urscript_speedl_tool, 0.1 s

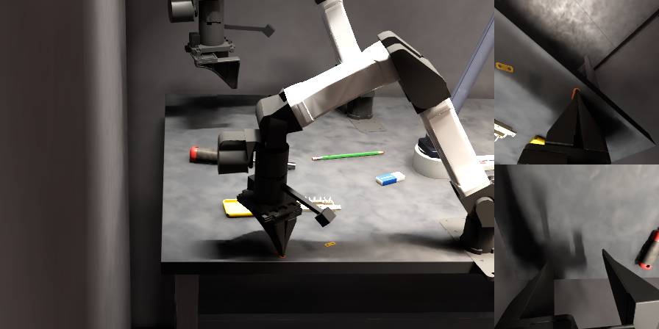R -4 709 1787, 4 100 -2, 27 -3 -96, 75. L 103 814 1234, 1 100 4, -81 4 -58, 0. Camera 1687, 2 46 89, 100 -5 0

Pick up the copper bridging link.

speedl(in_tool([0.000, 0.000, 0.000, 0.00, 0.00, 0.00]), a=5) # right
rq_move(0) # right
speedl(in_tool([0.020, 0.005, 0.000, -0.03, 0.05, 0.50]), a=5) # left
rq_move(255) # left
